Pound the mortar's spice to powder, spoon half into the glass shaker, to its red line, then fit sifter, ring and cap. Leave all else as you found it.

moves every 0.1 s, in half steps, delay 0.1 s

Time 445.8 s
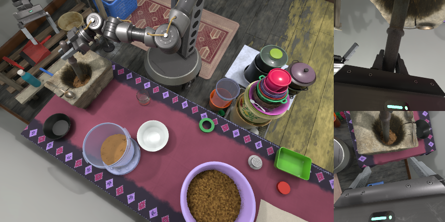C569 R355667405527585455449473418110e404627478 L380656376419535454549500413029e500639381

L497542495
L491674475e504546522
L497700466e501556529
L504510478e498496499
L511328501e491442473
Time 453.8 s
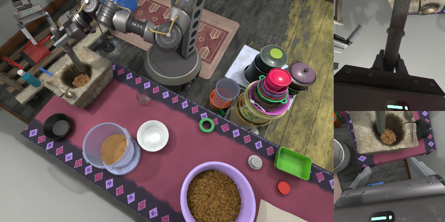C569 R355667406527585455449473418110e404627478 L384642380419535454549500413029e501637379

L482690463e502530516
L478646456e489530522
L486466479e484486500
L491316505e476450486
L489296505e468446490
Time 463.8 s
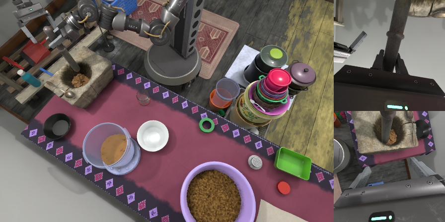C569 R355666406527585455449472418110e404627478 L374658380419534453550498413030e493665412

L499288496505500503492e438432471
L498348509
L509556495
L515712465501500502492
L523646461
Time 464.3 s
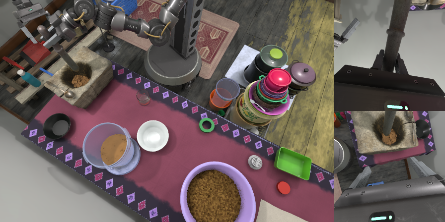C569 R355666407527585455449472418110e404627478 L375644375418534454549500413029e490661408

L521400484
L515288510e449438466
L509340516
hold
hold
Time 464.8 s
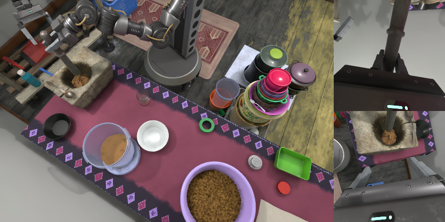C569 R355666406527585455449473418110e404627478 L378641371419535454549500413029e491660406

hold
hold
hold
L507486511
hold
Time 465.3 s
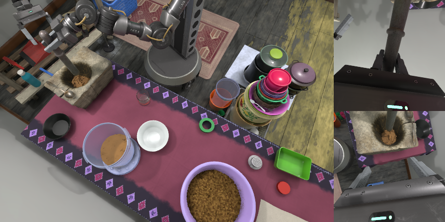C569 R355667405527585455449473418110e404627478 L378641370418535454549500413029e491660406

hold
L448498508
L409522514
L442624516
L525708508
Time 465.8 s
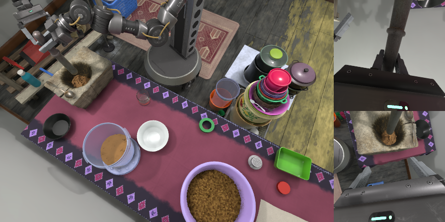C569 R355666405527585455449473418110e404627477 L369642370418534454549500413029e485655407

L561574494
L541352491e488466470
L515306494e458440468
L509414502
L520622505
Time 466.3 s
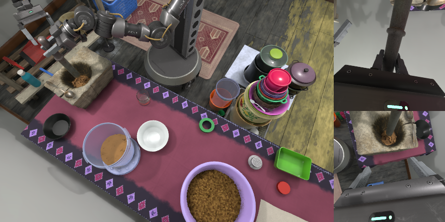C569 R355667405527585455449473418110e404627477 L373642368418534454549500413029e488657406

L535716493
L525586469
L489346451e445426459
L468306449e421396451
L469402469
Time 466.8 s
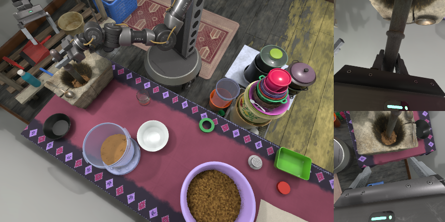C569 R355667405527585455449473418110e404627478 L376656363418535454549501413029e493662406

L503610510
L531702539
L542572542
L530348525
L519298507
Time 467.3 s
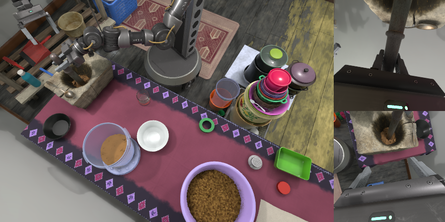C569 R355667405527585455449473418110e404627478 L375666365418535454549502413029e495665408

L515406510
L520620521
L527718524e568572531
L537580498e543530499
L540346462e482458457
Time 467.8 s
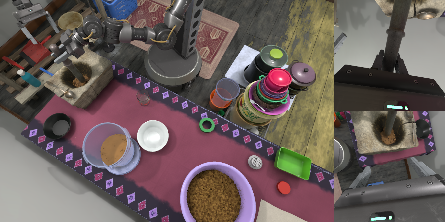C569 R355667405527585455449473418110e404627478 L379664368418535454549500413029e498667408

L540304442e463438448
L530406457
L503606503
L478698541
L481566553
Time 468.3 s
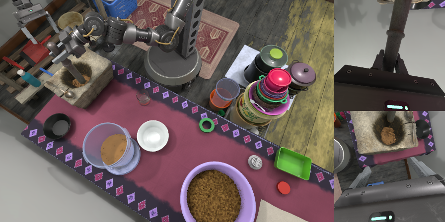C569 R355666406527585455449473418110e404627478 L385649359418534454549500413029e499663403

L499348533
L512296513
L511406520
R508496508 L499616527
L488718532
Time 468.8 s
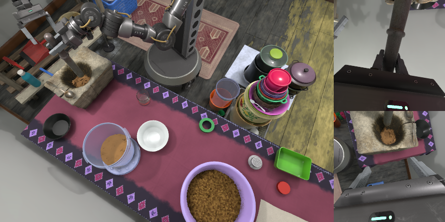C569 R355666406527585455449473418110e404627478 L383642367419535454549500413029e495662405

L515598527
L548362516
L572302506e483468467
L566372501
L525548502
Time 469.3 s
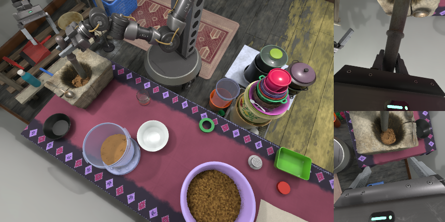C569 R355667405527585455449473418110e404627478 L388645371418535454549500413029e500667407

L466686497
L446652500
L467434507
L491298513
L503324520
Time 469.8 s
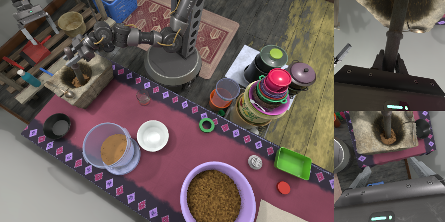C569 R354668405527585455449473418110e404627478 L384662370419536454549501413029e503669409

L496504518
L472672503
L471702506
L498518530
L526330559e461464486
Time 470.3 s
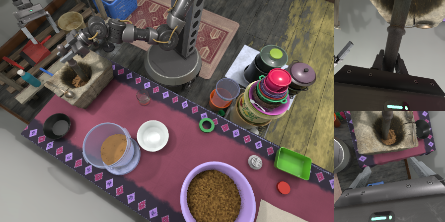C569 R355667405527585455449473418110e404627478 L379665372418533453549500413029e500669410

L534314565e463462479
L530412552
L507602504
L482706455
L477590452
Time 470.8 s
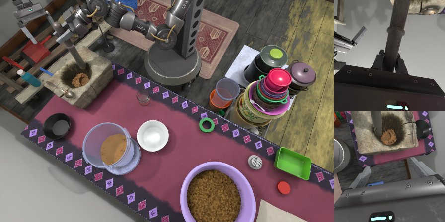C569 R355666406527585455449472418110e404627478 L384647382418533453549500413029e498666407

L485362481e440446479
L490298509e427434474
L494382510
L492590494
L483718469
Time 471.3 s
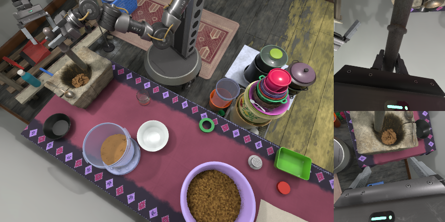C569 R355666406527585455449473418110e404627478 L379642376419535454549500413029e493661406

L478622489
L470382533
L464306568
L471368564
L502568522e513514509
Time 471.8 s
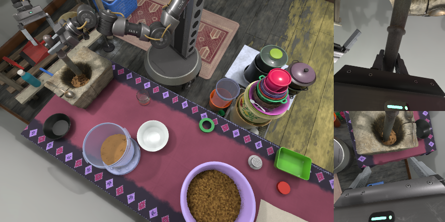C569 R355667405527585455449473418110e404627477 L372645377418535454549500413029e488660409

L530702467e565558510
L537614446e550536493
L519384470e481468474
L499302496e443436474
L499370502
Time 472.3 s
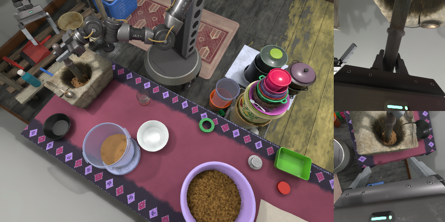C569 R355667404527585455449473418110e404627477 L375657373419535454549499413030e494663407

L512578493
L524716467501500502492
L529622469
L523376492
L513298511
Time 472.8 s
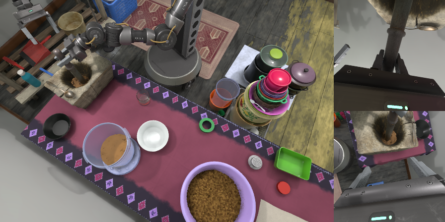C569 R355667405527585455449473418110e404627478 L377666369418534454549500413029e497666408

hold
L507464511
hold
hold
hold
